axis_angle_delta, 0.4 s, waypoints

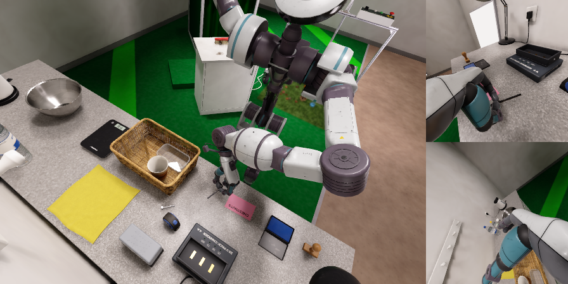R 367 -363 707, 95 4 -30, -8 -92 -38, 119, tips 21 -14 152, 30 130 154, 6 130 155. L 542 38 51, 32 -10 -94, -27 -96 1, 0, tips 25 -46 133, 28 -65 136, 9 -55 84. Camera 959 160 916, -57 -27 -78, -54 84 10

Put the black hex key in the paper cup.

right position: 0.0 0.0 0.0; thumb: 0.0 0.0 0.0
left position: 1.0 -3.6 7.9; rotation: -0.37 0.67 0.64 27.0; thumb: 0.0 -0.3 -0.1; index: 0.0 0.2 -0.1; middle: 0.0 0.0 0.0
